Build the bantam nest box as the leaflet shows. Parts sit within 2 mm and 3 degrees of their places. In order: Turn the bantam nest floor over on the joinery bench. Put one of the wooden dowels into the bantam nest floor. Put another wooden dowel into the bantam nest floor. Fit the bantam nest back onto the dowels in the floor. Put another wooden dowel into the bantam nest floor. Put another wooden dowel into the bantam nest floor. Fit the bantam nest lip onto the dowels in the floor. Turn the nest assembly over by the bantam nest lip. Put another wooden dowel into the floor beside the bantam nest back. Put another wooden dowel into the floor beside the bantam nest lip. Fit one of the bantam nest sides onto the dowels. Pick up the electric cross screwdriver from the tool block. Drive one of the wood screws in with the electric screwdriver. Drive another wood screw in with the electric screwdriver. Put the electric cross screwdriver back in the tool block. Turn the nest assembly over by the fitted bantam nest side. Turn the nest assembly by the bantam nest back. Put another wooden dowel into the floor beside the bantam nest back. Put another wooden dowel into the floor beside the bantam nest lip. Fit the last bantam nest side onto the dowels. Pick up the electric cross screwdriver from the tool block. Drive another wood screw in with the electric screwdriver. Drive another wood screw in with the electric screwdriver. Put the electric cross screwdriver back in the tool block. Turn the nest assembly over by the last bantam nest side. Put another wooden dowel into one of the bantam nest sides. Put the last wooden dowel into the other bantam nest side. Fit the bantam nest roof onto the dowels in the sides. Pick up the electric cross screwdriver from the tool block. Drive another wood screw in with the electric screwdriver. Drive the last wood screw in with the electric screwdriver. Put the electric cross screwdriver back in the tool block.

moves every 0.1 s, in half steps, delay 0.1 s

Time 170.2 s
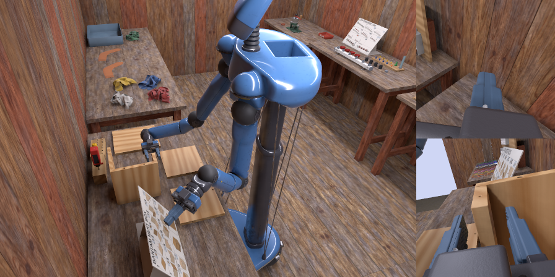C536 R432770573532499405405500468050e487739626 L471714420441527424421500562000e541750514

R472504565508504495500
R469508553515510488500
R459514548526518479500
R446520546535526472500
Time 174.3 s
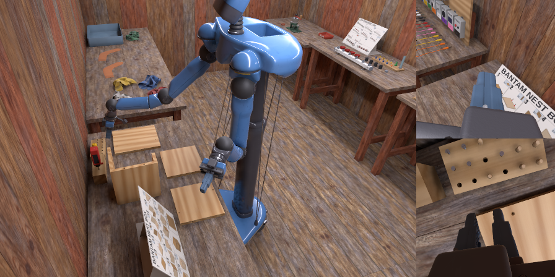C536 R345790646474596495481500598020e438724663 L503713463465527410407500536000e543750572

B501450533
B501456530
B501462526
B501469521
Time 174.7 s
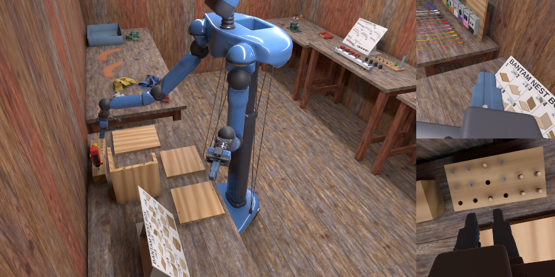C536 R336790646475596492471500596020e427724671 L511713478474527407404500527000e540750591

B500476516
B500485511
B500494505
hold
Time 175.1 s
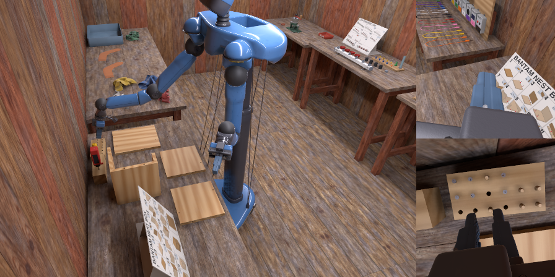C536 R332790645475596491468500595020e423724674 L513713484477527406403500524000e538750597

hold
hold
hold
hold
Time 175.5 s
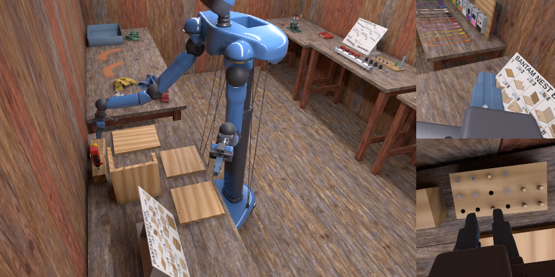C536 R333790644475596492468500595020e423724674 L514714483477527407403500524000e539750597

hold
hold
hold
hold
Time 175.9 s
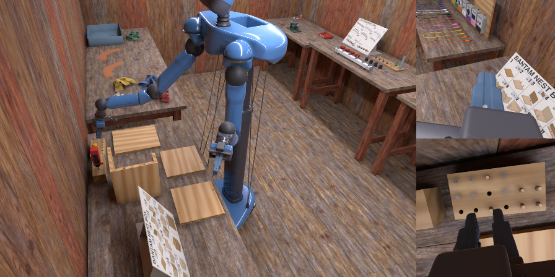C536 R333790645475596491468500595020e423724674 L513714483477527407403500524000e539750597

R500502500 L500502500
R500514500e500514500 L500514500e500514500
R499530502e500532500 L499530502e500532500
R500544500e500542500 L500542500e499542502
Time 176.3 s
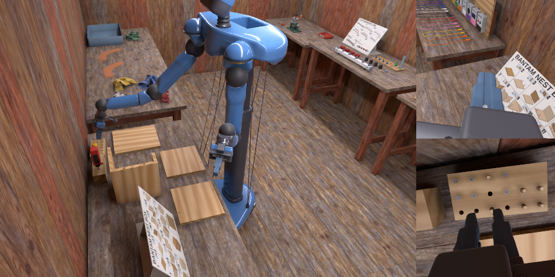C536 R333794645475596491468500595020e423727674 L513718483477527407403500524000e539754598

R500546500e500540500 L500546500e501542504
R500544500e500540500 L500544500e501540504
R500534500e500540500 L500534500e499540496
R500518500e502532501 L502518501e499530491
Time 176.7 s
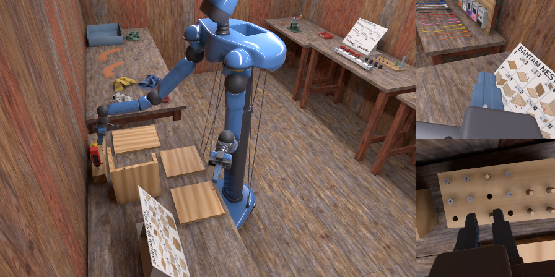C536 R333803645475596492468500595020e423734674 L513726483477527407403500524000e539761598

L502504501
hold
hold
hold
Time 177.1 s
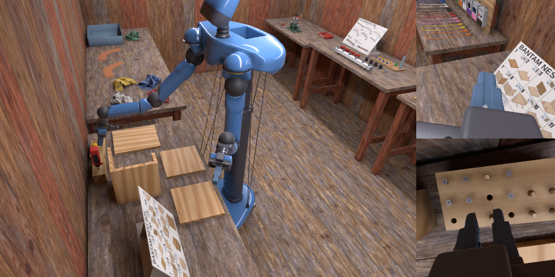C536 R333804645475596491468500595020e423738674 L513728483477527407403500524000e539764597

R502502501
R500518506500502500500
R498532512
R499532508501502498500
R499526502
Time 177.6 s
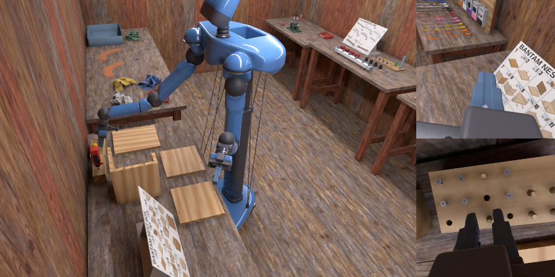C536 R333809646475597492469500595020e422736674 L513728483477527407403500524000e539764597

R500514500
hold
hold
R500498500500500500480
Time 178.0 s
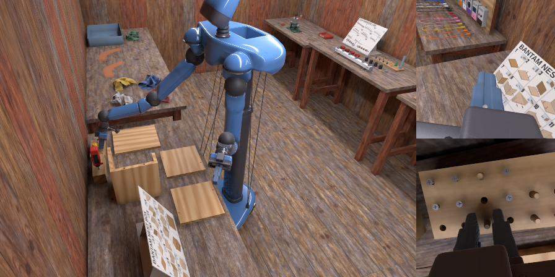C536 R333811646476597492469500595020e421736674 L513728483477527407403500524000e539764597

hold
hold
hold
hold
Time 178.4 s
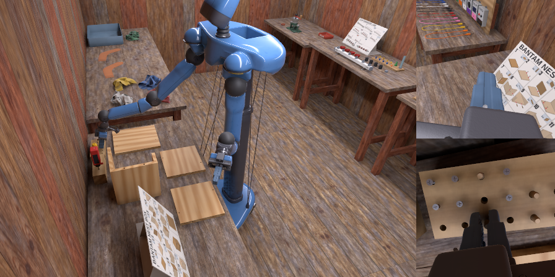C536 R333811646476597492469500595006e421736674 L513728483477527407403500524000e539764597

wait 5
R497500501
hold
hold
hold
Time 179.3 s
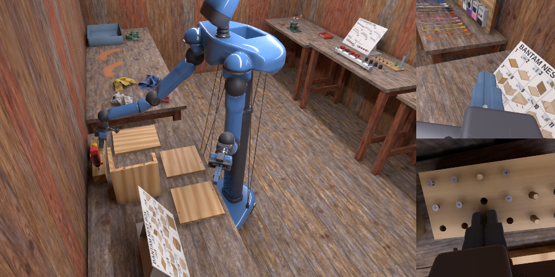C536 R332811646476597492469500595006e421735674 L514728483477527407403500524000e539764597

hold
R500478500
R501458498
R497450491501500503500
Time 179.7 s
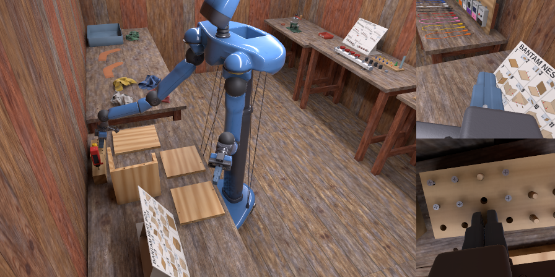C536 R332810646476597492469500595006e421736674 L513728483477527407403500524000e539764597

R492450478
R490444461501500504500
R485436444501500509500
R484428427501500511500
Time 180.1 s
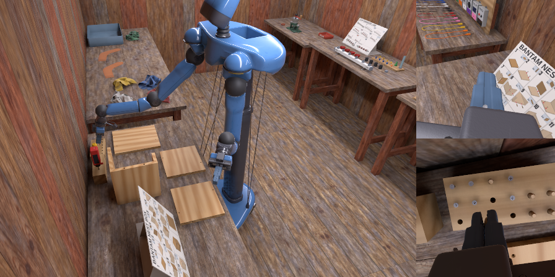C536 R330796640472596493469498595006e422735670 L513728483477527407403500524000e539764597

R486420415499500510500
R493414409498500512500
R501412408499500510500
R510414408501500509500
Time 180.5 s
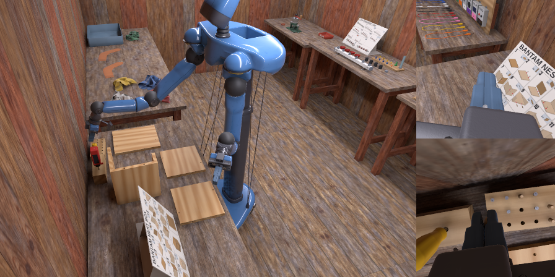C536 R328778621464593492470496595006e420728660 L513728483477527407403500524000e539764597

R520416410500500506500
R539424410499500502500
R553432410501500498500
R568444411502500494500
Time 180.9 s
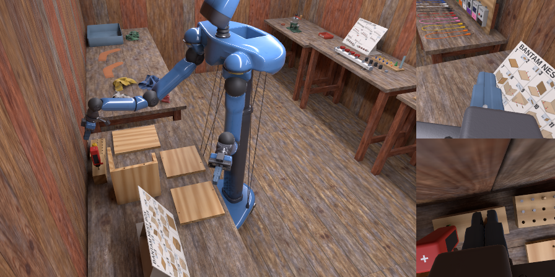C536 R335761601461592493470495595006e422722648 L513728483477527407403500524000e539764597

R578452412503500492500
R586462415501500492500
R589470416501500492500
R593476417501500492500
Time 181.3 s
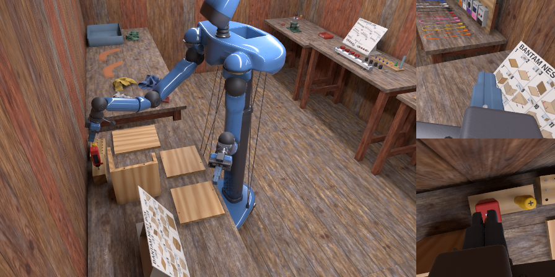C536 R352751581466594494470495595006e428717637 L513728483477527407403500524000e539764597

R596480416501500492500
R595486418500498494500
R596488420498498493500
R598492423
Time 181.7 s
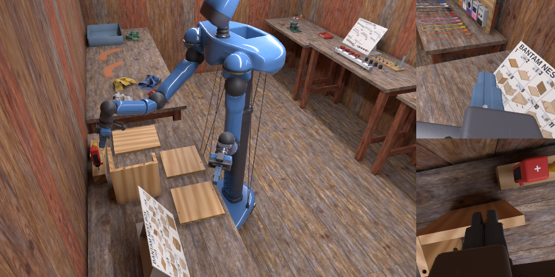C536 R374747562471596494469497595006e437713627 L513728483477527407403500524000e539764597

R594496426497498495500
R585500436
R572508448497498497500
R553518463
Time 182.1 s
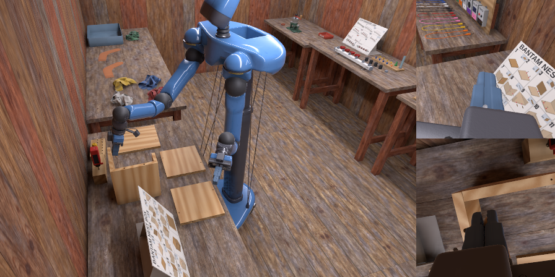C536 R394746547474596492468499595006e446710619 L514728483477527407403500524000e539764597

R534526475499500497500
R516532489
R505532497
R500522500
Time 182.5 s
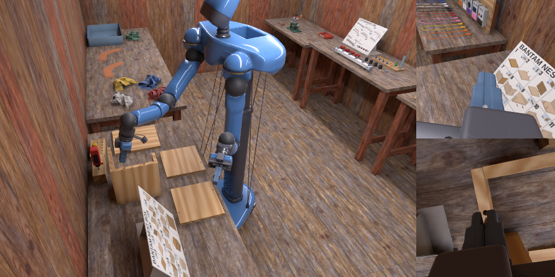C536 R400753542475597492468500595006e449711618 L513728483477527407403500524000e539764597

R500506500
hold
hold
R497500497
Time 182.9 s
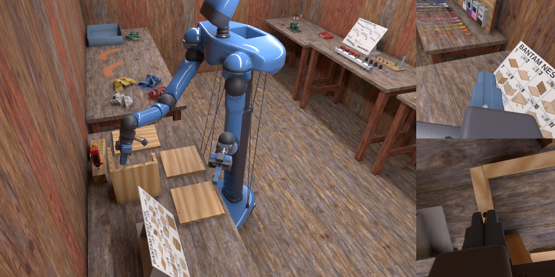C536 R400754542476597492468500595006e449711619 L513728483477527407403500524000e539764597

R494502494
hold
hold
hold
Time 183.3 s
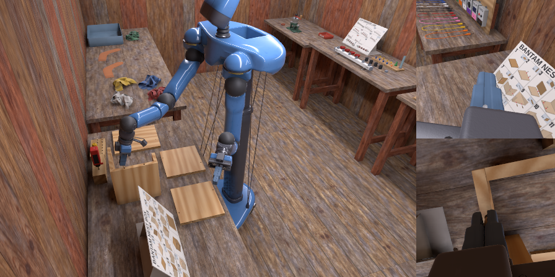C536 R399755541476597492468500595006e448709618 L513728483477527407403500524000e539764597

R500504500
R498510499
R498514499
R500514500
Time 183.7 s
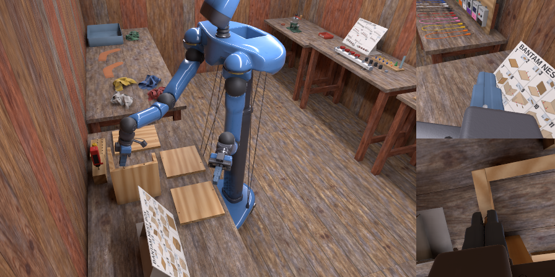C536 R399756541475597492468500595006e448709618 L514728483477527407403500524000e539764597

R500510500
R500506500
hold
hold
R500514500
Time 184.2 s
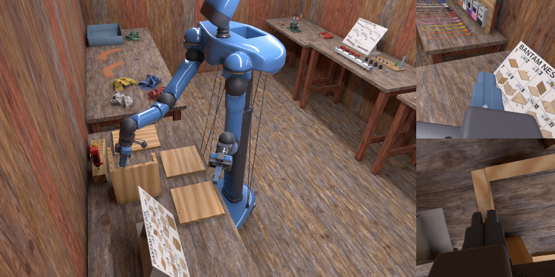C536 R399757541475597491468500595006e448709618 L514728483477527407403500524000e539764597

R500518500
R500512500
R500506500501500498510
R500504500503500499508
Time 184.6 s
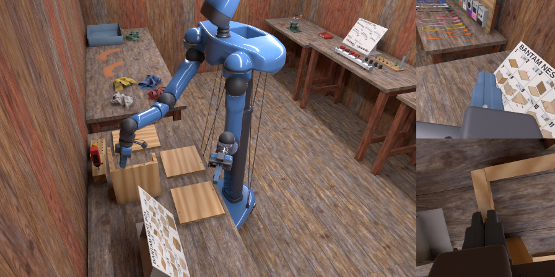C536 R399758541475596491468501595006e448709618 L514727484477527406403500524000e539764597

hold
R500504500500500500500
hold
hold
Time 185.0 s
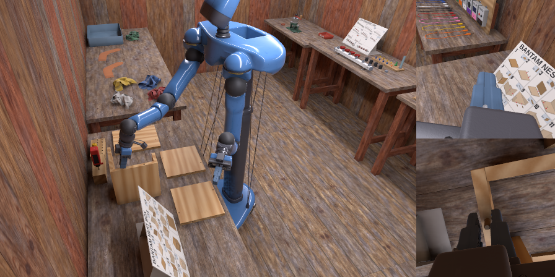C536 R399758541476597492468500595014e448709618 L513728483477527407403500524000e539764597

hold
R504486501
R506476502
R504480501
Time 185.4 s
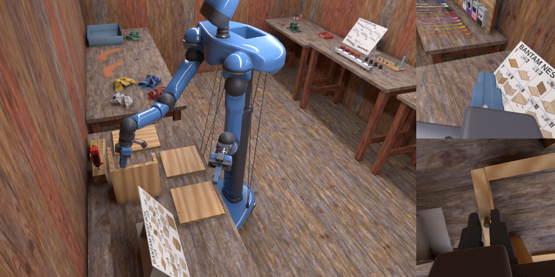C536 R400756541476597492468500595014e448709618 L513728483477527407403500524000e539764597

R502490501
hold
hold
R499500502500500500486
hold
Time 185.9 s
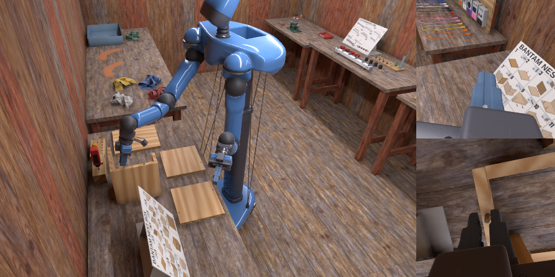C536 R400755542476597492468500595014e448709618 L513728483477527407403500524000e539764597

hold
hold
hold
hold
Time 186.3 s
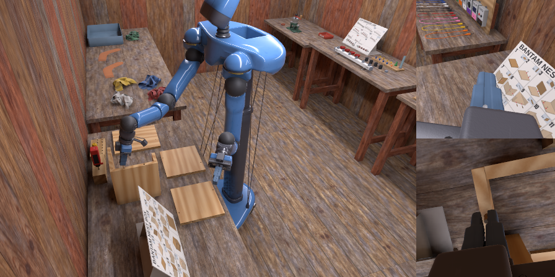C536 R400755542476597492468500595000e448709618 L513728483477527407403500524000e539764597

R502502501
R502514501
R500528500
R500534500
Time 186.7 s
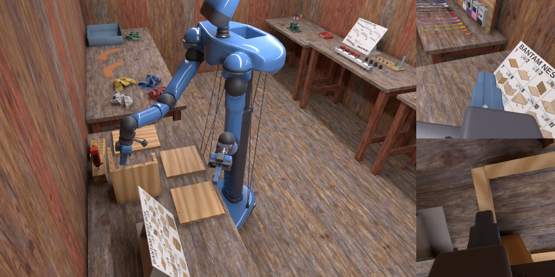C536 R400756542475597492468500595000e449710618 L514728483477527407403500524000e539764597

R500546500
R500556500
R500562500
R499564502
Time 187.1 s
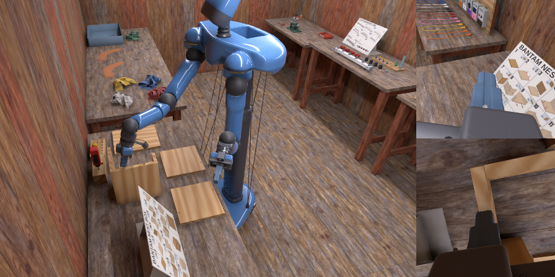C536 R400759542474596490468501595000e449710618 L514727484477527406403500524000e539764597

R499566502
hold
R498566506
hold
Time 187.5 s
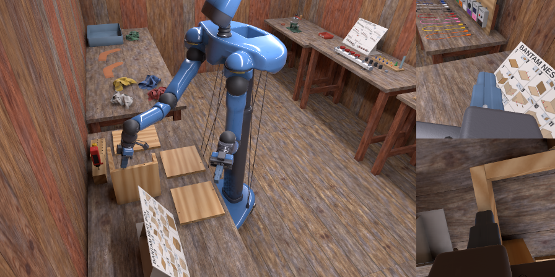C536 R400759541473596489468502595000e449710618 L515727485477526406403500524000e539764598

hold
R496540505
R496514505506502494520
R497486501
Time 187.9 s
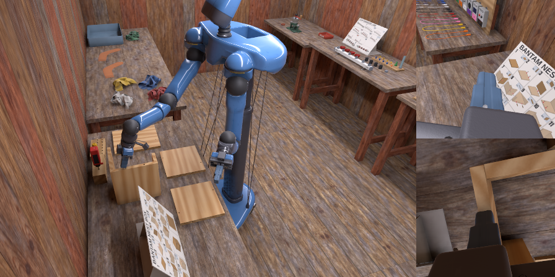C536 R400759542474596491468501595000e449711618 L514727484477527406403500524000e539765597

R494460504500500500500
R487446521499500504500
R478454541498500506500
R464462557497500508500
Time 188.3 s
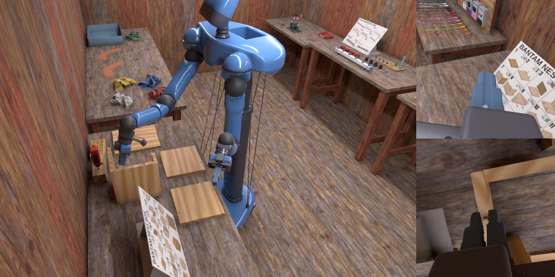C536 R398753543474596491468500595016e448712619 L513728483477527407403500524000e538765597

R449470571497500509500
R437476582496500513500
R431478593497500516500
R429480599497500516500
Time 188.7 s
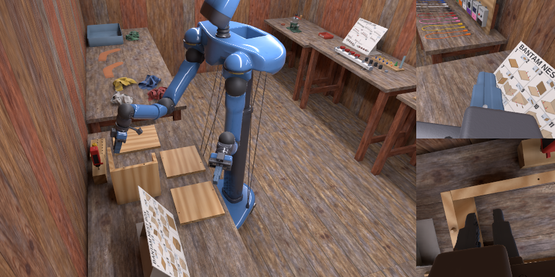C536 R386745561466593488468501595020e444726631 L513728483477527407403500524000e539764597

R431482599497500516500
R430484601497502516500
R428486600495502515500
R427488598495500515500
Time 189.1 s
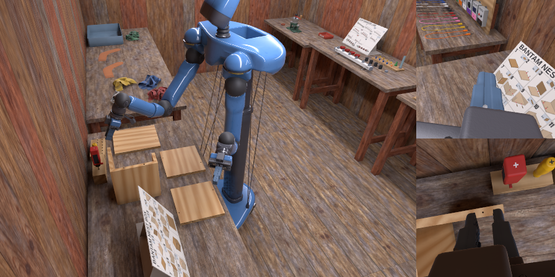C536 R370741583455588485468500595020e440735644 L514728483477527407403500524000e539764597

R429490599497500516500
R428490600497500516500
R428490600497500516500
R430492601495500515500
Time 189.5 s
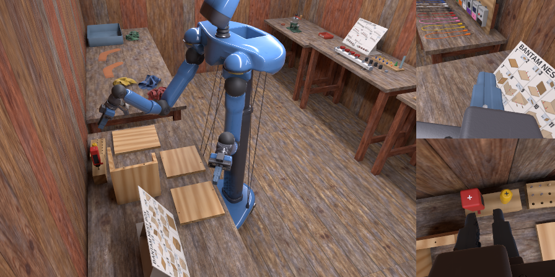C536 R354738605445581482468499595020e435741657 L513728483477527407403500524000e539764597

R431492599494500517500
R431494599497502516500
R432494595497502516500
R440496585496500513500
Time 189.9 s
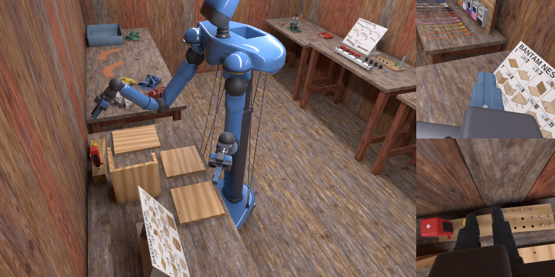C536 R338737628435573479468499595020e432744669 L513728483477527407403500524000e539764597

R448496573496500511500
R459496560497500509500
R470498547497500508500
R484498524
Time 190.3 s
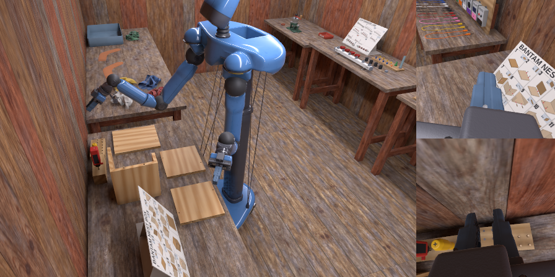C536 R327736643430567477468499595020e430744677 L513728483477527407403500524000e539764597

hold
R500498500
hold
R500500500 L500500500
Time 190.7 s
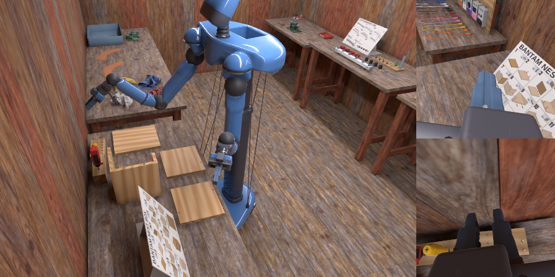C536 R326736645429567477468499595020e430744677 L513728483477527407403500524000e539764597

R500508500499500502500e502510501 L500506500e500508500
R500520500e502522501 L500518500e500520500
R500532500e500534500 L500532500e500534500
R500542500e500540500 L500544500e501540503
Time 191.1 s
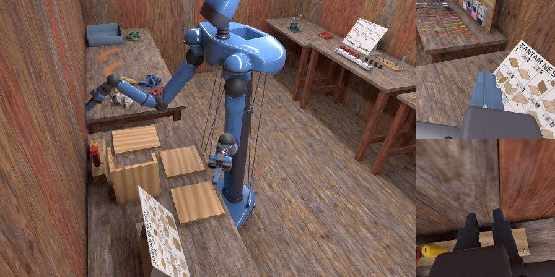C536 R326739645428566477468499595020e430748677 L513731483477527407403500524000e539768597

R500552500e504546501 L500552500e501542509
R500550500e504544501 L500548500e502540507
R502542501e502542501 L500542500e501540503
R502538501e500540500 L502538501e500540500
